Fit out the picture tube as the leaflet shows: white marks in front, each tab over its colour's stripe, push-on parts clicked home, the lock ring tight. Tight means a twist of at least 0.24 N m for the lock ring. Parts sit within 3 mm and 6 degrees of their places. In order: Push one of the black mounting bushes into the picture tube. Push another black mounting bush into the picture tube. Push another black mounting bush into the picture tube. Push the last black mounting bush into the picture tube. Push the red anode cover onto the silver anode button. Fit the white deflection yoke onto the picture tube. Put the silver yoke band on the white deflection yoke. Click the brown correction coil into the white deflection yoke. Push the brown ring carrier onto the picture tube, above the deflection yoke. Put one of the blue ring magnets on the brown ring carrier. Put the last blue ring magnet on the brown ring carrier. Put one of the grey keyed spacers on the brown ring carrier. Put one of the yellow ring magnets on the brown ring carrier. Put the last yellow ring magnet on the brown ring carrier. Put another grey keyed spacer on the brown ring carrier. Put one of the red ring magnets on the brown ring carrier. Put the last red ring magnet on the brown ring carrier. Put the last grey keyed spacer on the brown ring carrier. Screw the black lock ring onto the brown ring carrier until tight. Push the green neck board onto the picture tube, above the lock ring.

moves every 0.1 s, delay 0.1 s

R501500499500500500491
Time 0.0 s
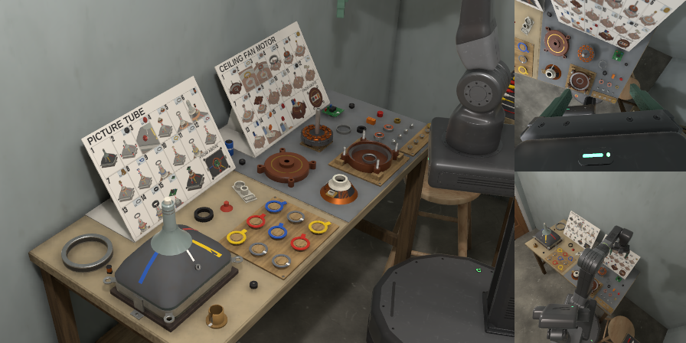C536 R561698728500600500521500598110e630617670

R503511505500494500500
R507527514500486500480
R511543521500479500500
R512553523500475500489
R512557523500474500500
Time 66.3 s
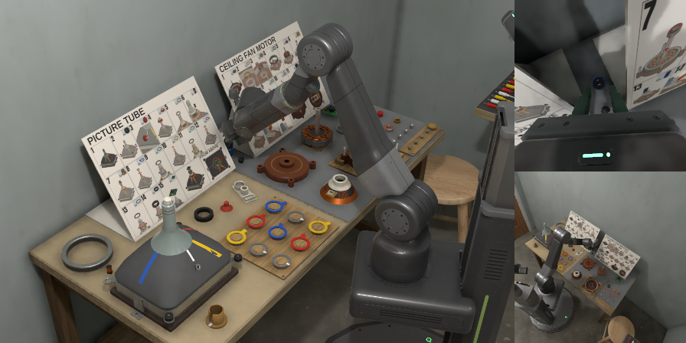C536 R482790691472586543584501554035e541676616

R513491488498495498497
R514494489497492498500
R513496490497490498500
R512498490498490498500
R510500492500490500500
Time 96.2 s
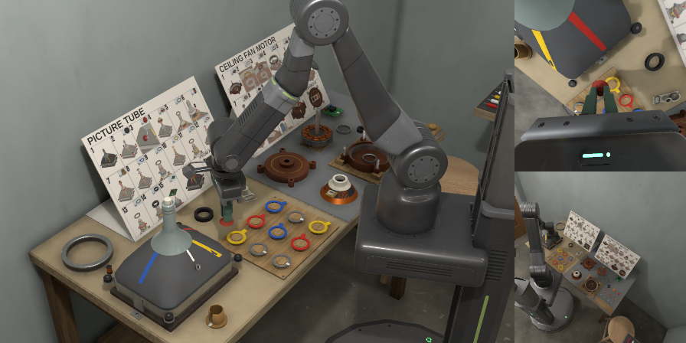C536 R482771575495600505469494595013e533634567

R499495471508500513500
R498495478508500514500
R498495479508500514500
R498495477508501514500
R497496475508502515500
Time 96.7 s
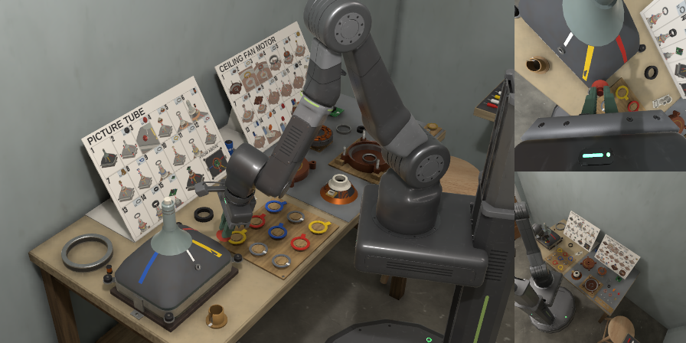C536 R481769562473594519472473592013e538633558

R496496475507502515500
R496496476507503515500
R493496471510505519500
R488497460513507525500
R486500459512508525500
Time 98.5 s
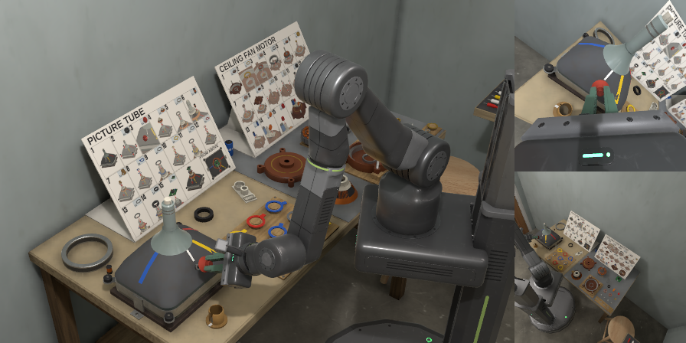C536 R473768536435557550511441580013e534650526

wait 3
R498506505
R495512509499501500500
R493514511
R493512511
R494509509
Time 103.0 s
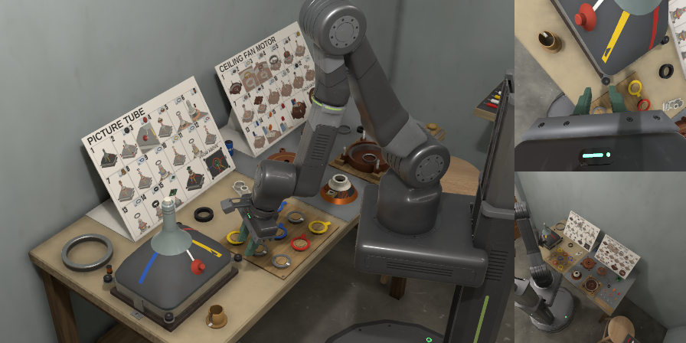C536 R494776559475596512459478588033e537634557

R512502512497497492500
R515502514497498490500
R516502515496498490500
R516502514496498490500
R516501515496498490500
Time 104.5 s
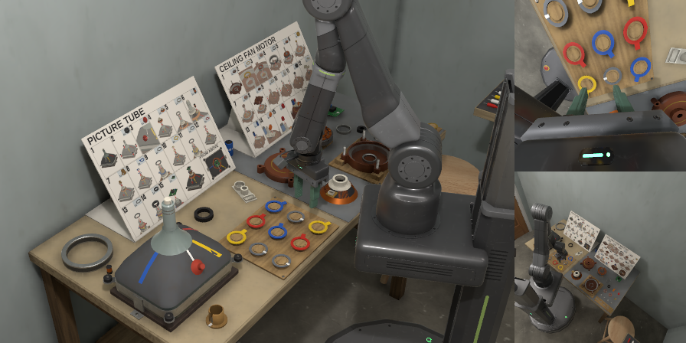C536 R534781611499600499437500577048e538632594

R539504555500494500505
R539504555501494500500
R536504550501495500500
R527503536501496499500
R516502522501497499500
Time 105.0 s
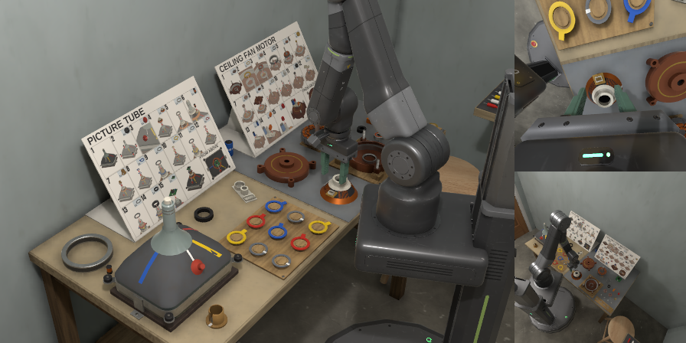C536 R554784640499600499429500570053e550634622

R507501510
hold
R500499500
hold
hold
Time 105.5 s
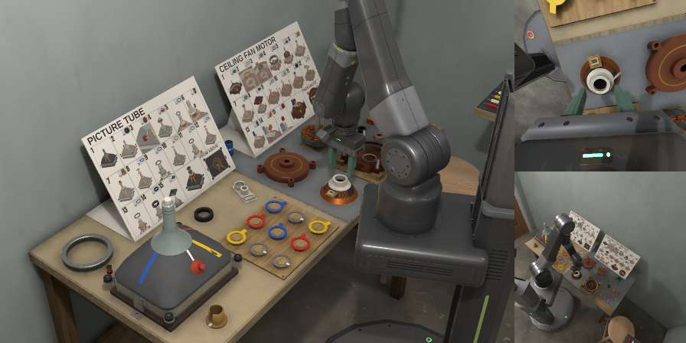C536 R558784647500600499427500568053e553635627

hold
hold
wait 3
R499500498
hold
R500499498
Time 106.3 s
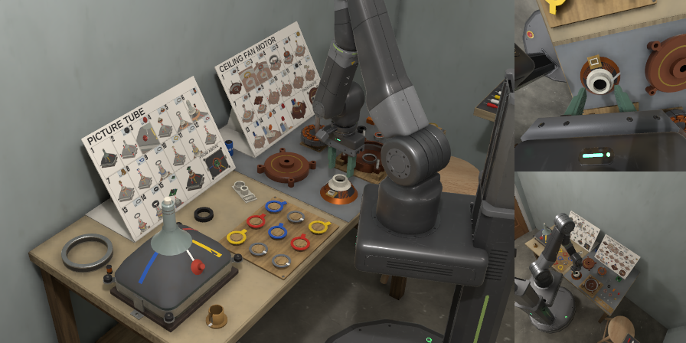C536 R558784646500600500427500568053e553635627

hold
hold
R500500499
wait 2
R500509499
R499518499501500500500
R499517499
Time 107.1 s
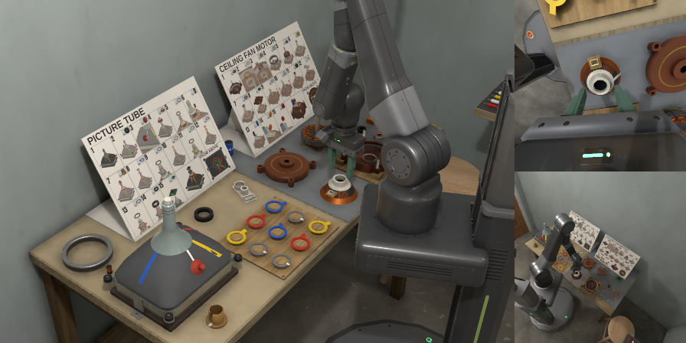C536 R558786646500600500427500568053e551637628

R500511499
R500507499
R500505499
hold
R501501499
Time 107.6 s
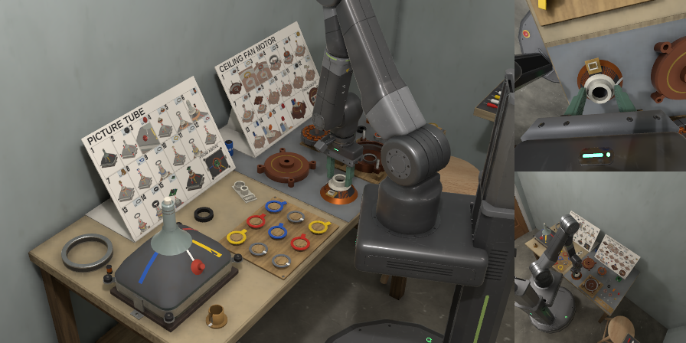C536 R558792646500600500427500568053e546643634

R501500499500500500480
hold
hold
hold
hold
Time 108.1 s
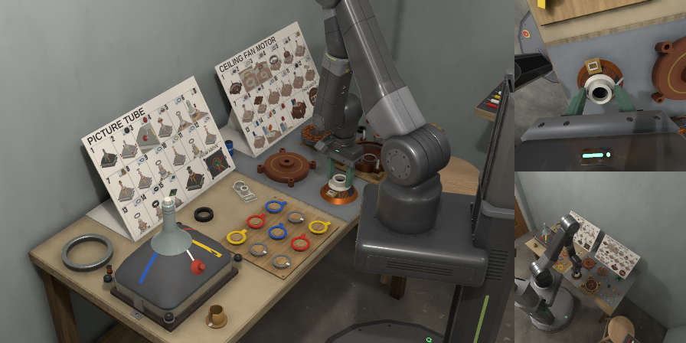C536 R558793646500600500427500568051e546643634

hold
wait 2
R500496499
R499489498500502500500
R493475493500512500500
R485462486501523500500
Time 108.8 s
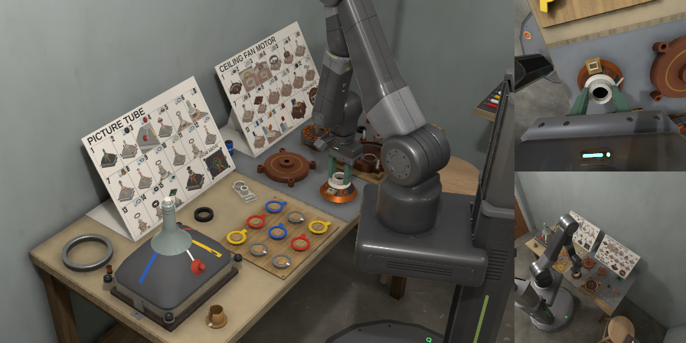C536 R556787645500600500433500574042e549638628

R475458478501530500500
R468460472500533500500
R464462469500534501500
R462464468500534501500
R461466467500535500500
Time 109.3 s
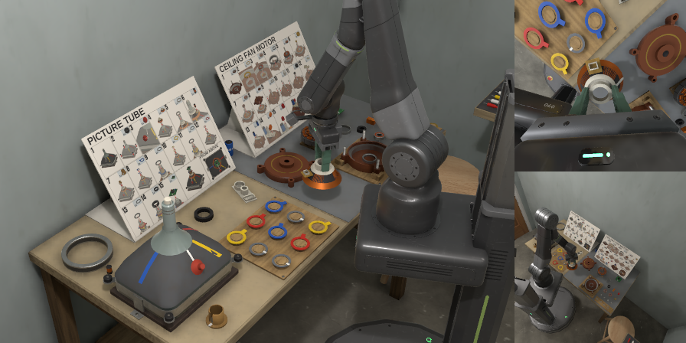C536 R541768632500600501481499598042e557625603

R461468467500535500500
R460468467500534501500
R460467467500534501500
R460467467499535501500
R460467467499535501500
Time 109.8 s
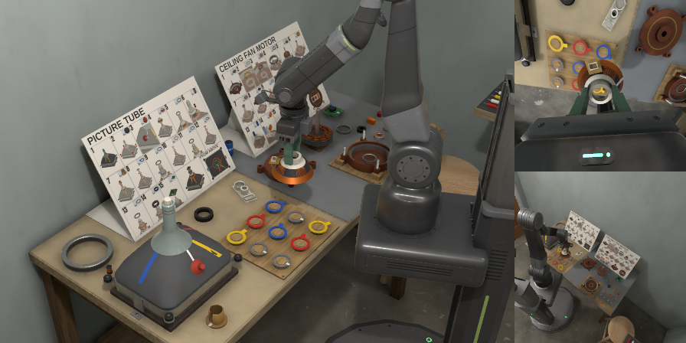C536 R520750614501600501545499589042e568619586

R460467467500535500500
R460467466500534500500
R459469466500534501500
R458472466500535501500
R456475465499535501500
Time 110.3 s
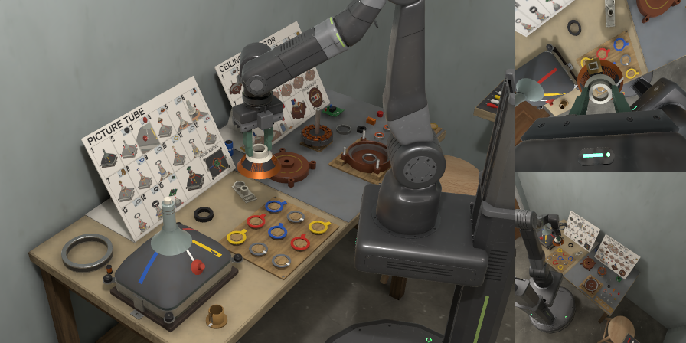C536 R499733595501600501590499543042e571619580

R455478463499534501500
R455483462500534500500
R455487462500535500500
R454492462500535501500
R454496462500534501500
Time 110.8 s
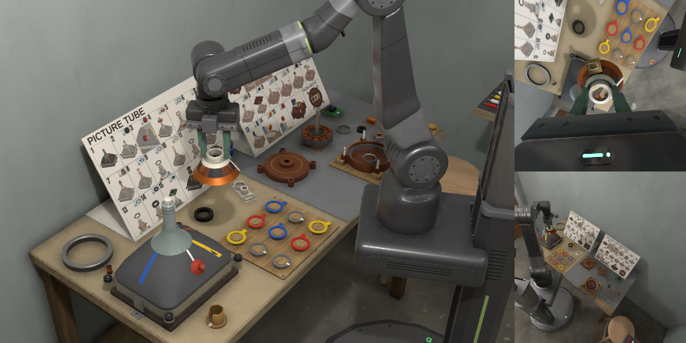C536 R471723573501600500596499472042e554623572

R454499461500534501500
R456501463500533501500
R467501472499526501500
R479500482499517501500
R491499492500509501500
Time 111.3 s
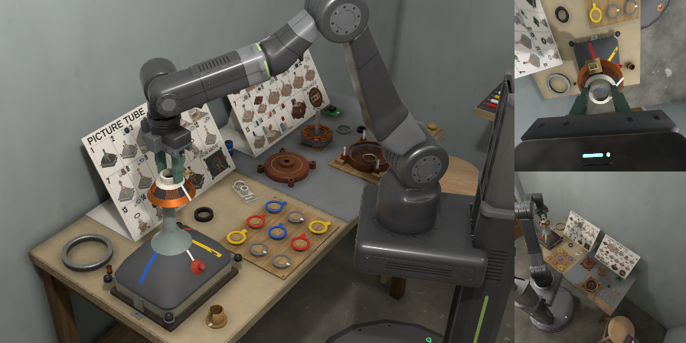C536 R451724555500600499569499428042e537632564

R498499499
hold
hold
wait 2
R502498502
hold
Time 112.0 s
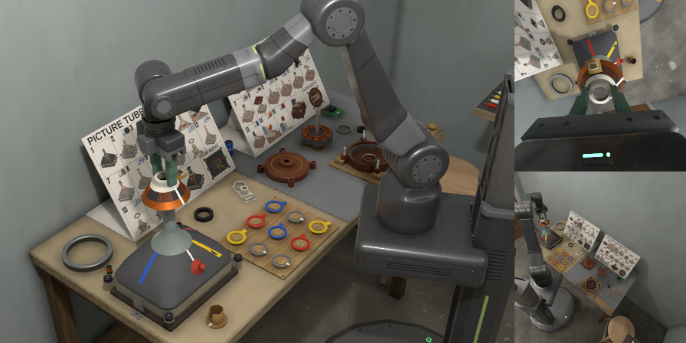C536 R450724555500600500568500426042e537633564

R502498502
hold
hold
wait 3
R502511501
R502525502
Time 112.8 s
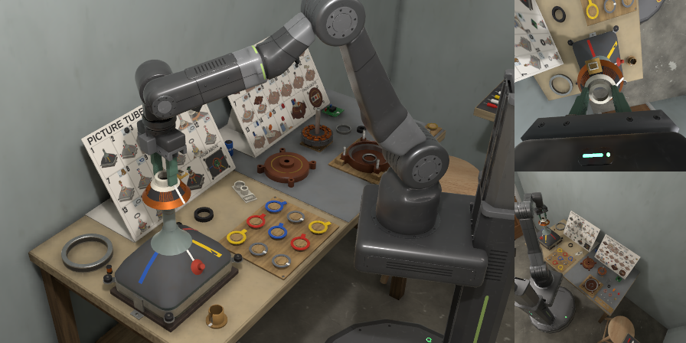C536 R450725555500600500568500426042e536633564

R502530502500499500500
R502528501
R502522501
R502517501
R501520501
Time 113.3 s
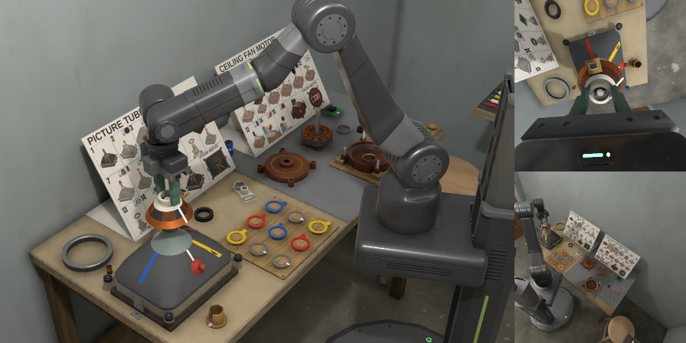C536 R451739556500600500568500427042e532636562

R502526501
R502531501
R502530501
R502522501
R502513501
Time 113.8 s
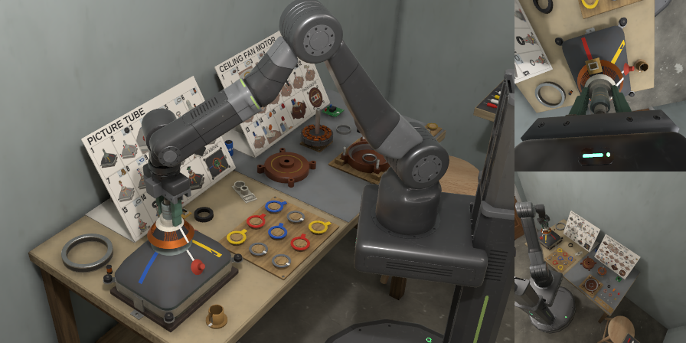C536 R451754556500600500568500427042e526641561

R501510501
R502511501
R502516501
R502521501
hold
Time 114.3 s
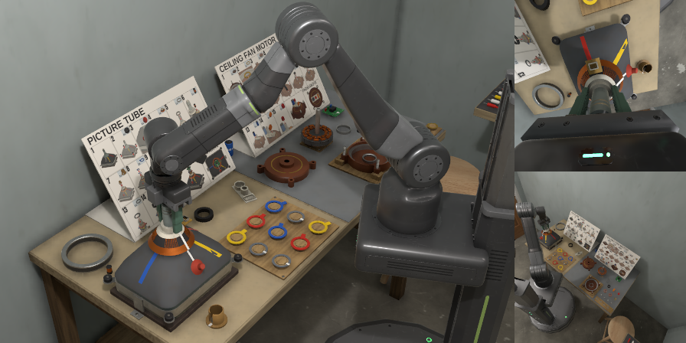C536 R451758555499600499568500427042e524642560

hold
R502507501
R502496501
R502493501
hold
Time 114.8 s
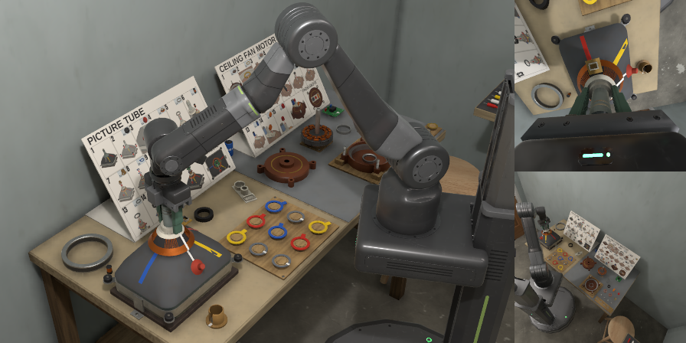C536 R451758555500600499569500427042e524642560

hold
R502494501500501500511
hold
hold
hold
hold
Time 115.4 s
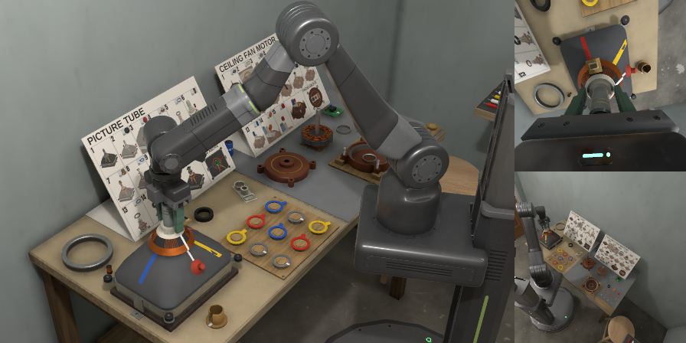C536 R451756556499600500568500427053e525641560

hold
hold
hold
R501482501
R501465501
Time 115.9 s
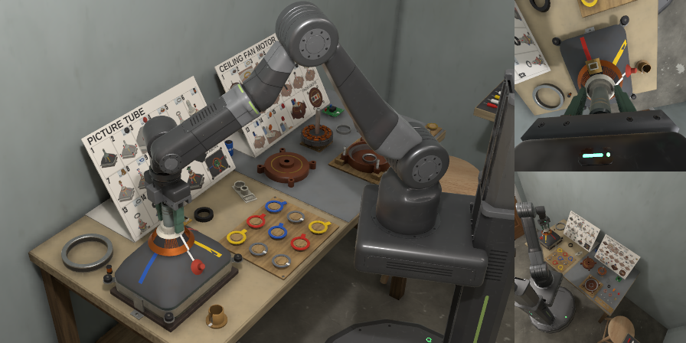C536 R451754556500600500568500427053e526641561

R502458501
R503460504
R511467522
R521477542
R527492554
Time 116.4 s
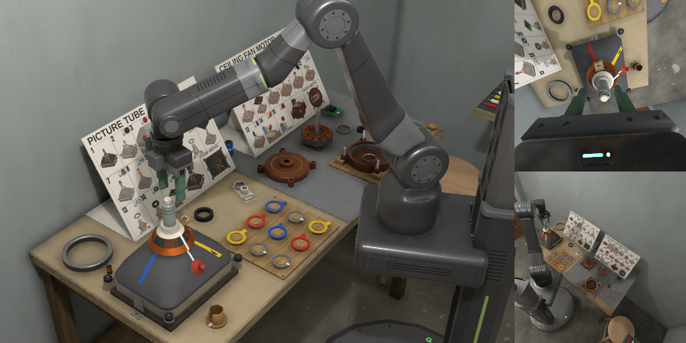C536 R454736562500600500568500427053e534634565

R529505557
R530513558
R530515558
R530515558
R530516558
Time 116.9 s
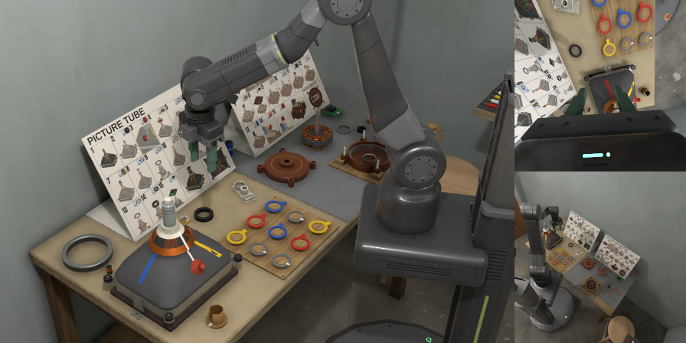C536 R469741594500600499568500427053e543628578

R529515557
R529515557501500500503
R529515557
R530516557
R531516557
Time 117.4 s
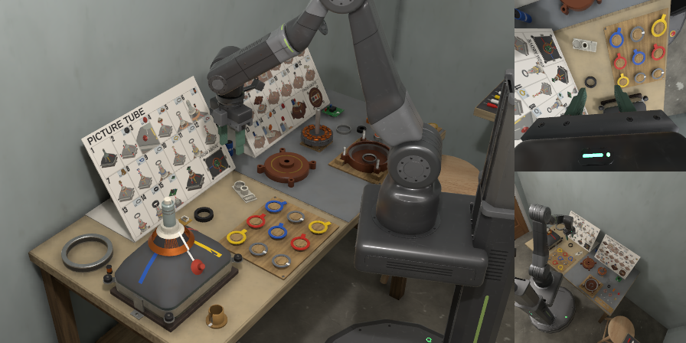C536 R485750625499600499568500427053e545628591

R532516556
R534516554
R536515553
R538516552
R539516551
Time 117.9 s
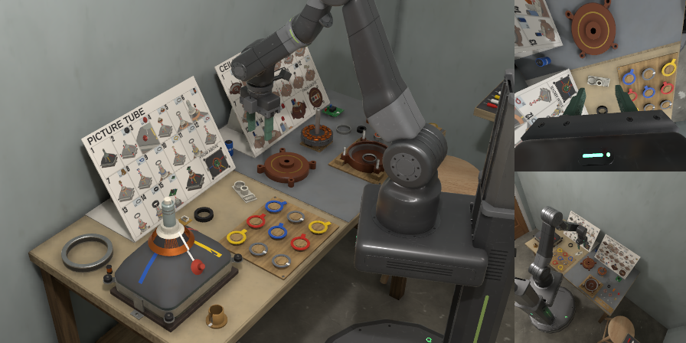C536 R506759658499600500568500427056e546632611

R541516549
R542515548
R543515548
R543516547
R543516547
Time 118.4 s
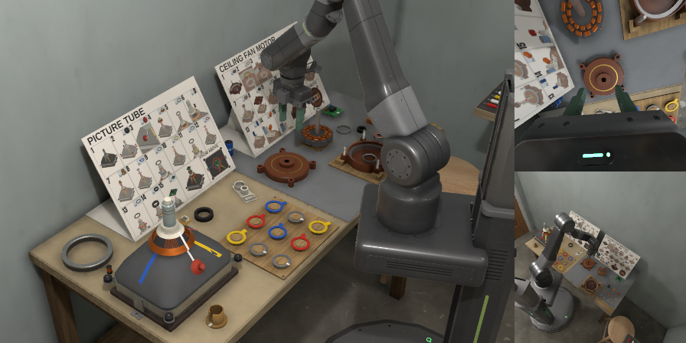C536 R527767683499600500568500427056e550637627

R543515547
R543515547
R543516546500501500503
R543517546
R543518546
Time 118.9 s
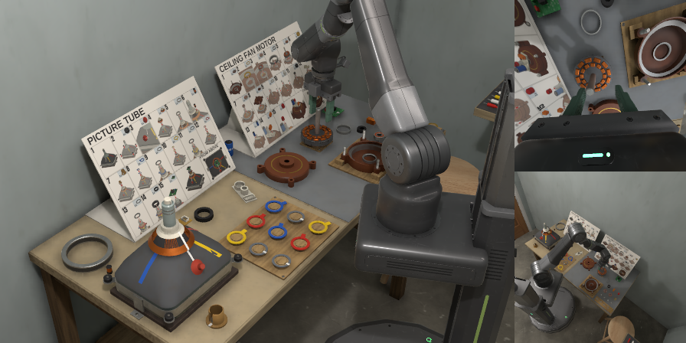C536 R550777709499600499567500426056e559647647

R542521545
R539525541
R527525528
R514521515
R505511505
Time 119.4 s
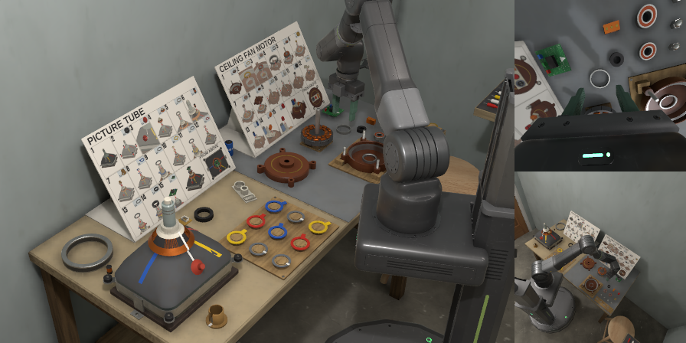C536 R569789729499600499567500426059e569662665

hold
hold
hold
hold
R499499498
R498499497
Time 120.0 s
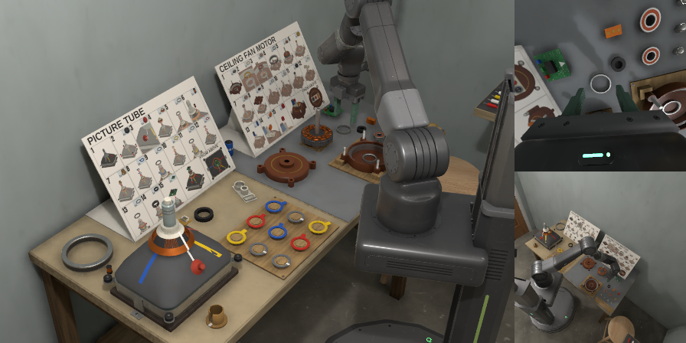C536 R570791730499600500567500426059e569665667

hold
hold
hold
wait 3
R500511499
R500522498
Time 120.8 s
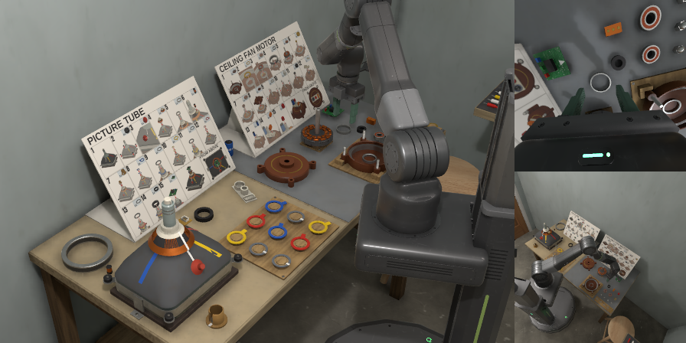C536 R570792730499600500567500426059e569664667

R500522498501500499500
R501516499
R501511499
R501507499
R500502499500500500500
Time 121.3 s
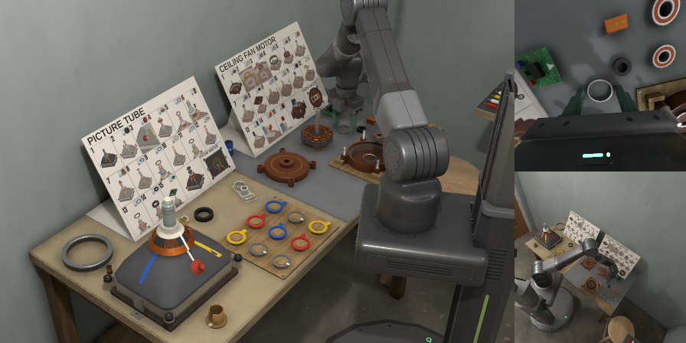C536 R570802729500600500567500426059e568671670

hold
hold
R500499499500500500479
hold
hold
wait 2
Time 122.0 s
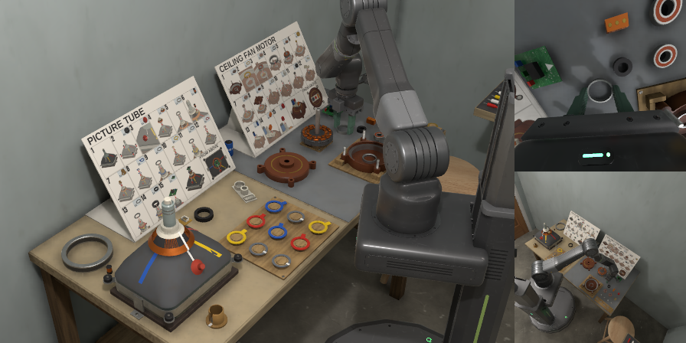C536 R570802729500600500567500426047e567671671

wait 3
R500496500
R500488498
R497469490500497500500
R494452480500495500500
R489451466500494500500
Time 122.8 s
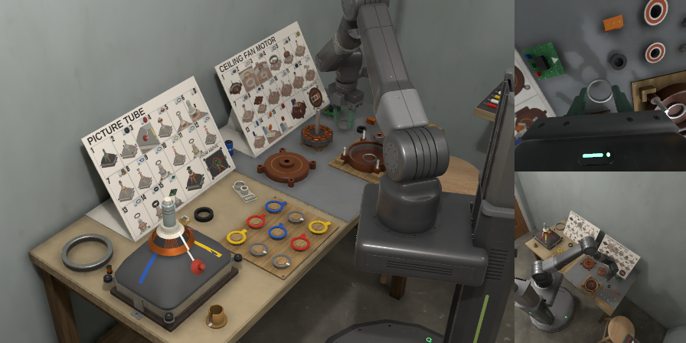C536 R568790725500600501570500429046e568661664

R485461454500494500500
R482471447500494500500
R481477443499494500500
R481482442499494500500
R481484441499494500500
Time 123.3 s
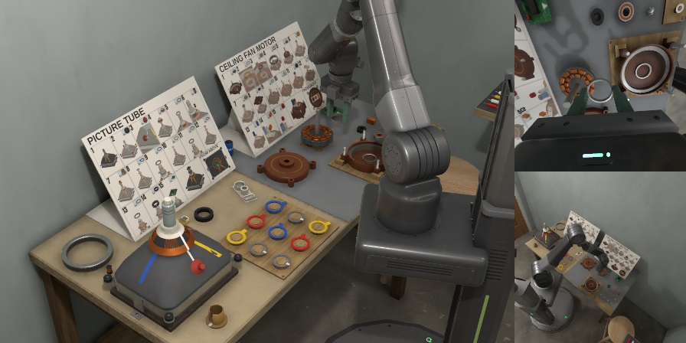C536 R560775700500600501577500436046e565644646

R481484441499494500500
R481484441500494500500
R481485441500494500500
R481485441499494500500
R480484442499494501500
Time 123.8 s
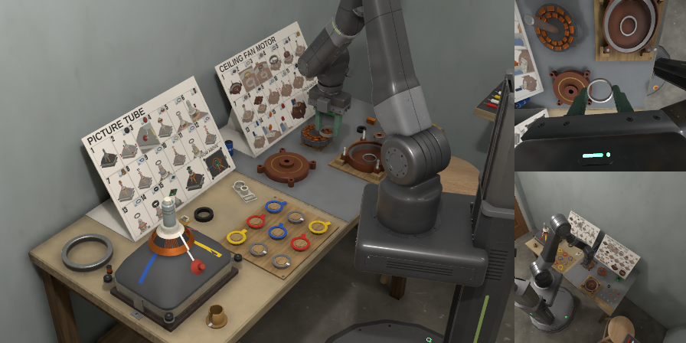C536 R548766665501600501585500447046e562628618

R480484441499494501500
R478484442499494500500
R475484443499494500500
R471484445499494500500
R468484447500494501500
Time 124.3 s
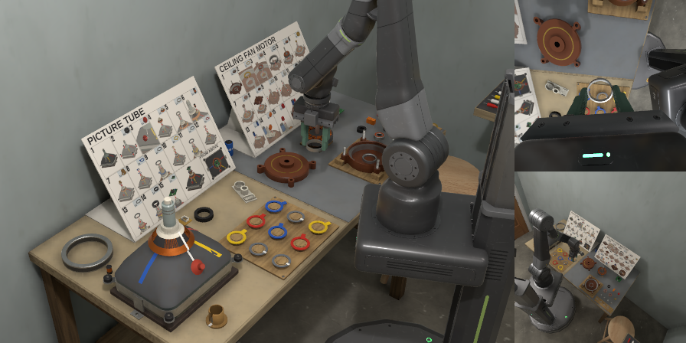C536 R535757634501600501590500457046e566621595

R465484449499494501500
R461484452499494500500
R457484455499494500500
R454484457499494500500
R452484459499494501500
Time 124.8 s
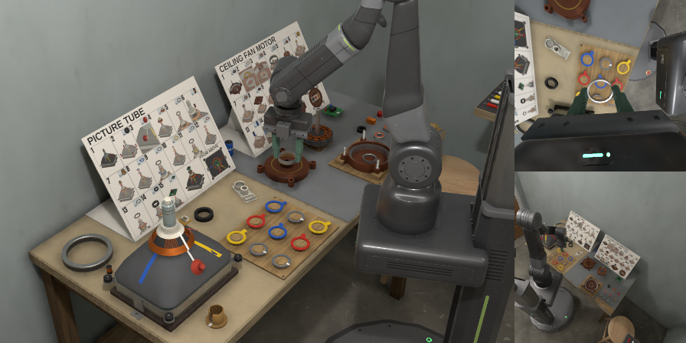C536 R517749610501600501594500467046e569619584

R451485460499494501500
R451485460499494500500
R451484460499494500500
R451484461500494501500
R451485461500494501500
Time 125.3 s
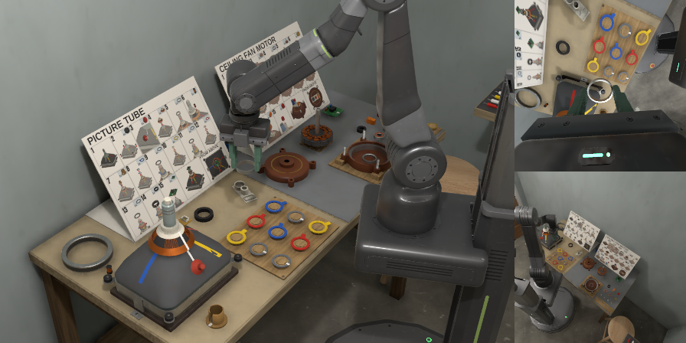C536 R491741588501600501598500478046e561621578

R451485460499494500500
R452485461499494500500
R453486461500494501500
R453489461500495501500
R455500463499494500500
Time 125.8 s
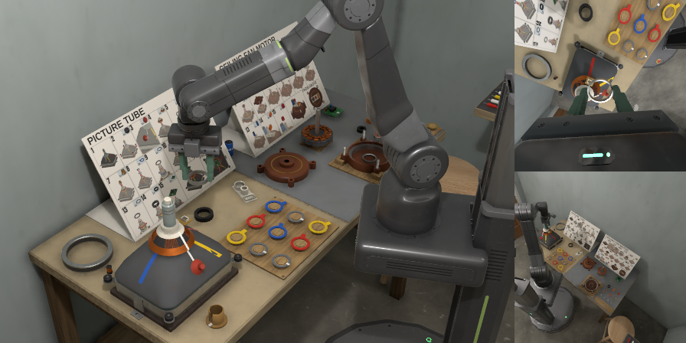C536 R461732564500600501599500490046e542629567

R461511467499494500500
R477519480
R493521494
R502521502
R502522502
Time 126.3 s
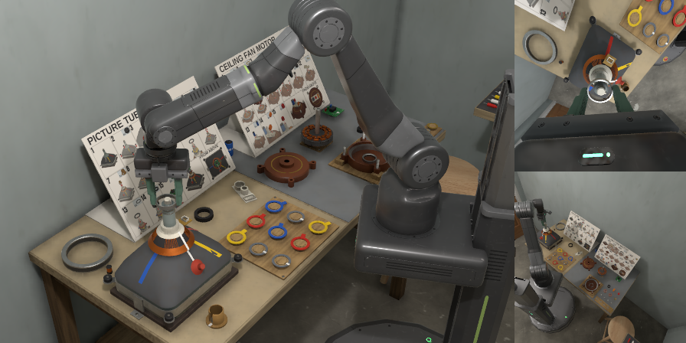C536 R450742555500600500600500495046e530637561

R501523501
R501522501
R502516501
R502510501
hold
